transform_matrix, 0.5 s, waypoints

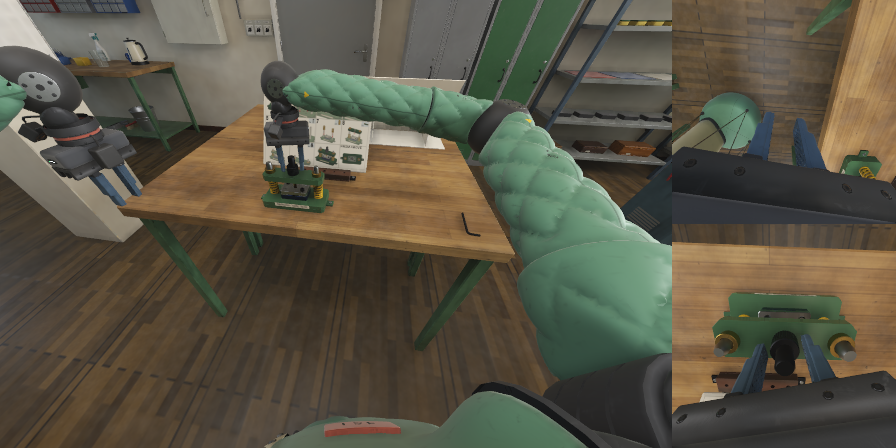R 752 -19 988, 0 0 -100, 11 99 0, 43. L 623 340 1030, 0 0 -100, 86 -50 0, 26. Camera 143 -15 1318, 71 -16 -69, -21 -98 0
right matrix: -0.994 0.112 0.000 0.752 0.112 0.994 -0.001 -0.019 0.000 -0.001 -1.000 0.988; gripper: 0.043
left matrix: 0.502 0.865 -0.001 0.623 0.865 -0.502 -0.001 0.340 -0.002 0.000 -1.000 1.030; gripper: 0.026

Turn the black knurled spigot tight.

right matrix: -0.926 -0.378 -0.001 0.753 -0.378 0.926 -0.002 -0.019 0.002 -0.001 -1.000 0.988
left matrix: 0.502 0.865 -0.001 0.623 0.865 -0.502 -0.002 0.340 -0.002 0.000 -1.000 1.031
